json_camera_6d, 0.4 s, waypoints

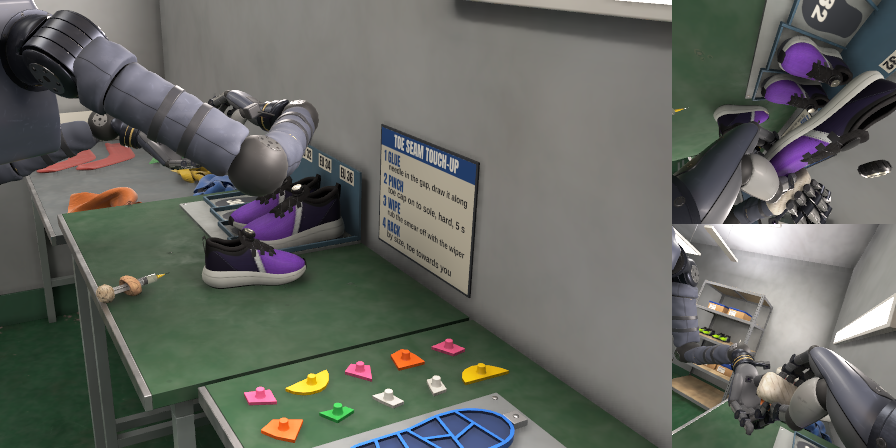R -257 -201 1595, -72 47 51, -37 -88 30, 32, tips 13 23 124, 21 69 125, 4 70 125, -13 71 122, -27 65 109. L -279 -179 1639, 92 -29 -26, -34 -92 -19, 17, tips 15 -30 123, 21 -65 124, 5 -61 124, -12 -55 119, -28 -88 109. Base. Camera 1504, 0 -94 -34
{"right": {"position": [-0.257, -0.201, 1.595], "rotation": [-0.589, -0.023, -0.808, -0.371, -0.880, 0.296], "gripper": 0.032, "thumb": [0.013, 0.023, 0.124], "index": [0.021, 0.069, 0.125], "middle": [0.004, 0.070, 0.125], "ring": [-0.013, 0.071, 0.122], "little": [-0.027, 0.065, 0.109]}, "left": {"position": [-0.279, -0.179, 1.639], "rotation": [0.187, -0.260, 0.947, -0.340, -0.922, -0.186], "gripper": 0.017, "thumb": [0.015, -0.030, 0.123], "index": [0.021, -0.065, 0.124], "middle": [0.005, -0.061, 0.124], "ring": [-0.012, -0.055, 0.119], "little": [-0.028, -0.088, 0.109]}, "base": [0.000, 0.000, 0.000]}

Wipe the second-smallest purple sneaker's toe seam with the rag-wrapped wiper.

{"right": {"position": [-0.242, -0.232, 1.594], "rotation": [-0.651, -0.010, -0.759, -0.427, -0.822, 0.377], "gripper": 0.017, "thumb": [0.017, 0.050, 0.116], "index": [0.020, 0.054, 0.121], "middle": [0.004, 0.061, 0.123], "ring": [-0.012, 0.065, 0.121], "little": [-0.027, 0.065, 0.109]}, "left": {"position": [-0.278, -0.180, 1.641], "rotation": [0.183, -0.263, 0.947, -0.343, -0.920, -0.190], "gripper": 0.002, "thumb": [0.013, -0.055, 0.113], "index": [0.020, -0.046, 0.117], "middle": [0.005, -0.052, 0.120], "ring": [-0.012, -0.053, 0.118], "little": [-0.027, -0.089, 0.110]}, "base": [0.000, 0.000, 0.000]}
